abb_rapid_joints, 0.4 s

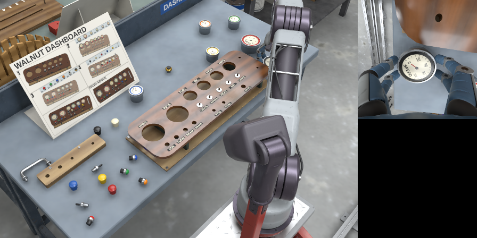R joints 57 56 66 -1 58 -67, 652 -599 47, -1 0 -100, 98 18 -1, 75, tips 18 -47 146, 18 44 146, -18 46 146, -18 -48 146. Torso joints 441. Base. Camera -2 627 1184, 47 -48 -74, -72 -69 0
MoveAbsJ [57.1,56.0,66.2,-0.7,58.2,-66.9], vmax, fine, tool0;
g_MoveTo 75.4;
Set_thumb [18.4,-47.2,146.3];
Set_index [18.4,44.3,146.1];
Set_middle [-18.4,45.8,146.1];
Set_ring [-18.4,-47.8,145.9];
Set_torso [441.4];
Set_base [0.0,0.0,0.0];

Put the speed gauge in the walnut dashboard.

MoveAbsJ [57.1,56.0,66.2,-0.7,58.3,-67.0], vmax, fine, tool0;
g_MoveTo 55.9;
Set_thumb [18.4,-27.9,144.3];
Set_index [18.4,14.7,141.2];
Set_middle [-18.4,15.5,142.2];
Set_ring [-18.4,-17.4,141.9];
